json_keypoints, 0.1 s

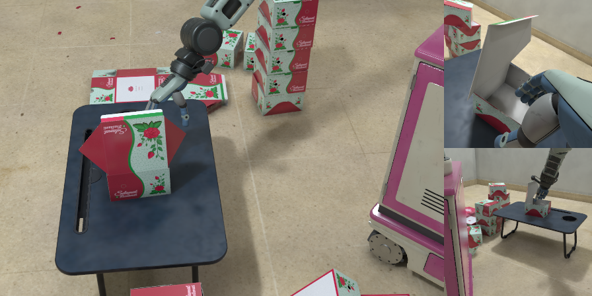R 802 505 361, -33 21 -92, 52 86 1, 60, tips 12 3 105, 17 76 105, 3 75 106, -11 75 102, -24 78 91. Camera 37 1285 1234, 47 -60 -65, -78 -63 1
{"arm": {"points": [842.1, 480.0, 471.3, 781.7, 470.7, 360.6, 823.0, 538.9, 361.1], "thumb": [12.3, 3.1, 104.7], "index": [17.3, 76.2, 105.0], "middle": [3.2, 74.5, 105.7], "ring": [-10.7, 75.0, 102.2], "little": [-23.6, 77.6, 90.7]}}

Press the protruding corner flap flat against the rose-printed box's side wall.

{"arm": {"points": [843.9, 453.7, 496.9, 788.7, 440.3, 383.7, 830.6, 509.6, 384.0], "thumb": [12.5, 1.8, 104.5], "index": [17.2, 76.7, 105.0], "middle": [3.2, 76.1, 105.4], "ring": [-10.7, 76.5, 101.9], "little": [-23.5, 77.8, 90.5]}}
